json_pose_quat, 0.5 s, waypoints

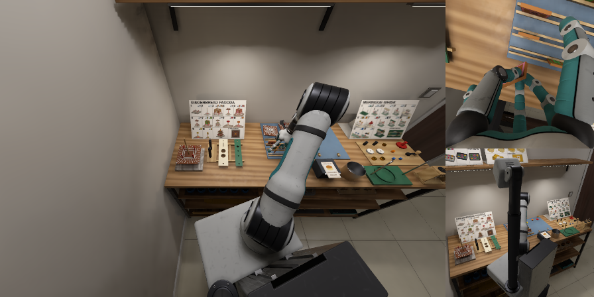R 468 -416 1002, 14 6 -99, -86 -48 -15, 4, tips 0 -9 147, 89 -29 145, 6 8 146, -6 8 147, -89 -29 145. Base. Camera 13 157 1761, 58 -22 -78, -35 -94 0
{"arm": {"position": [0.468, -0.416, 1.002], "rotation": [0.064, -0.860, 0.505, -0.044], "gripper": 0.004, "thumb": [0.000, -0.009, 0.147], "index": [0.089, -0.029, 0.145], "middle": [0.006, 0.008, 0.146], "ring": [-0.006, 0.008, 0.147], "little": [-0.089, -0.029, 0.145]}, "base": [0.000, 0.000, 0.000]}

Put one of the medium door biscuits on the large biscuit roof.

{"arm": {"position": [0.463, -0.370, 1.038], "rotation": [0.047, -0.973, 0.218, -0.064], "gripper": 0.002, "thumb": [0.000, 0.009, 0.135], "index": [0.090, -0.029, 0.145], "middle": [-0.004, -0.005, 0.135], "ring": [0.005, -0.009, 0.134], "little": [-0.090, -0.029, 0.145]}}
